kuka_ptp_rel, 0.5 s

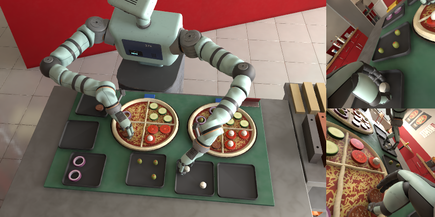R joints 100 44 -72 102 89 -66 49, 550 36 37, 0 0 -100, 60 80 0, 35, tips 13 15 105, 18 63 106, 4 63 106. L joints 95 79 -82 82 125 -51 -6, 657 315 30, 0 0 -100, -80 60 0, 25, tips 13 -21 104, 18 -58 105, 3 -58 105. Torso joints 114. Base. Camera 1321 387 1140, -64 -16 -75, -23 97 -1

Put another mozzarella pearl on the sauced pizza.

R: PTP_REL {A1 0.09, A2 8.26, A3 3.07, A4 7.41, A5 8.19, A6 -0.60, A7 -7.91}
R: GRIP(41.7)
R: SET_thumb({thumb_x -0.1, thumb_y -1.1, thumb_z 0.0})
R: SET_index({index_x 0.0, index_y 1.2, index_z 0.0})
R: SET_middle({middle_x 0.0, middle_y 3.2, middle_z 0.0})
L: PTP_REL {A1 1.43, A2 1.41, A3 0.60, A4 2.20, A5 0.26, A6 -1.78, A7 1.32}
L: GRIP(15.7)
L: SET_thumb({thumb_x 0.1, thumb_y -1.3, thumb_z -0.6})
L: SET_index({index_x 0.0, index_y 1.2, index_z -0.3})
L: SET_middle({middle_x 0.0, middle_y -0.3, middle_z 0.4})
